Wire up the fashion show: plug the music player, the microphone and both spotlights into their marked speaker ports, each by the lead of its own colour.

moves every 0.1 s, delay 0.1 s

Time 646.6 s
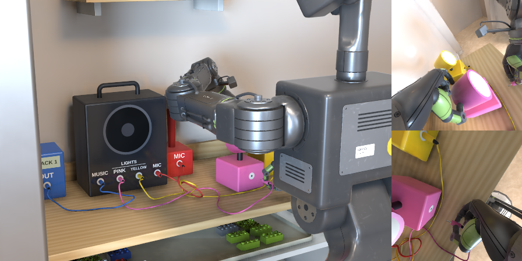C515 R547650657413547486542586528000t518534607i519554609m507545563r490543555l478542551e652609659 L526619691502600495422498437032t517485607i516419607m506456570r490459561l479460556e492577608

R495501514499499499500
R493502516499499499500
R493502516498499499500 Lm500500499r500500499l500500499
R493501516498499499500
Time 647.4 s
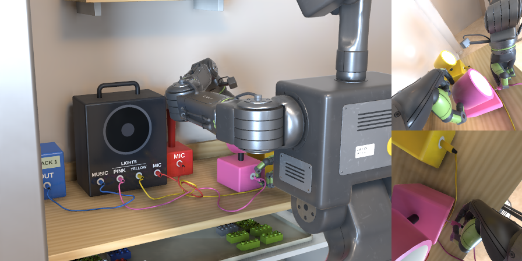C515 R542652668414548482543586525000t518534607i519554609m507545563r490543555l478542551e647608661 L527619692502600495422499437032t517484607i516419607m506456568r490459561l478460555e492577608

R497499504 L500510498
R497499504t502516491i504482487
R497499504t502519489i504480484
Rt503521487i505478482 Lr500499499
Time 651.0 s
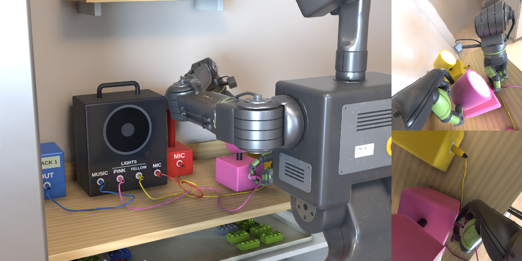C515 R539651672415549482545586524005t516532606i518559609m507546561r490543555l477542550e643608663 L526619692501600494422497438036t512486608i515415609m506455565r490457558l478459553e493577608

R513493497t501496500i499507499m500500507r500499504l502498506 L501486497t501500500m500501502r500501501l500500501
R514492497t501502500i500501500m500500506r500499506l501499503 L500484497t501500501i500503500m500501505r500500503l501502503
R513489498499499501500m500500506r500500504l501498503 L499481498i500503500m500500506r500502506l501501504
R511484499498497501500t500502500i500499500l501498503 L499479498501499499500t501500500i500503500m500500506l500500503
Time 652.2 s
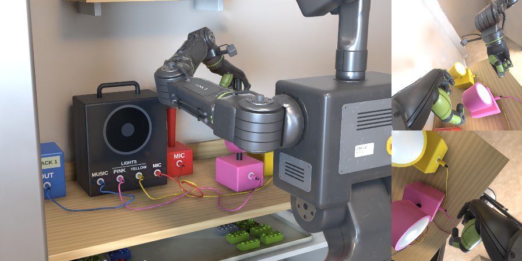C515 R555627667415541468539591514013t517528606i517567608m507544574r490541566l479539559e659597661 L526595688507600499427504432033t515486609i515420609m506456574r491459566l478461560e486566604

R504491492 L499499498
hold
hold
hold
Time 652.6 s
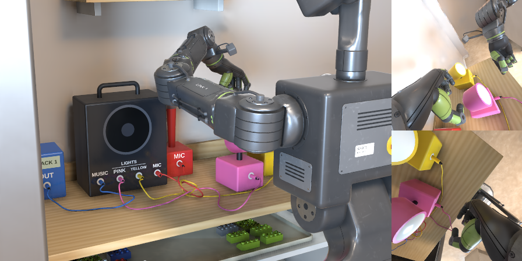C515 R558624664414539466538592509013t517528606i517567608m507544574r490540566l479539560e662595660 L526594688508600499427505432033t515486609i515420609m506456574r491459566l479461560e486566604

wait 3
R500499498 L500499497
hold
R499499498
hold
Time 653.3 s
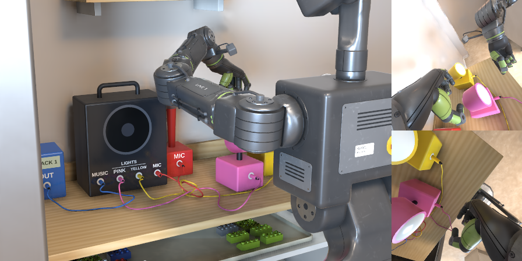C515 R558624664414539466538592509013t517528606i517567608m507544574r490540566l479539560e662595660 L526594688508600499427505432033t515486609i515420609m506456574r491459566l479461560e486566603

hold
hold
hold
hold
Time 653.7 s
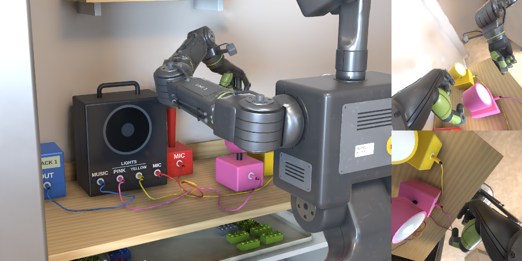C515 R558624664414539466538592509013t517528606i517567608m507544574r490540566l479539560e661595660 L526594688508600499427505432033t515486609i515420609m506456574r491459566l479461560e486566603

hold
hold
hold
hold
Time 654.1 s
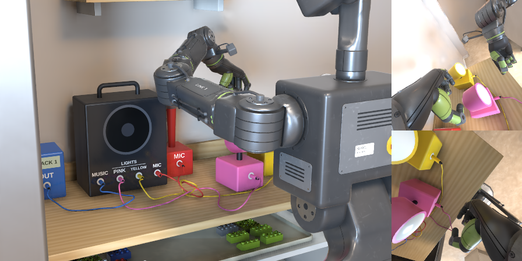C515 R558624664414539466538592509013t517528606i517567608m507544574r490540566l479539560e661595660 L526594688508600499427505432033t515486609i515420609m506456574r491459566l479461560e486566603

done
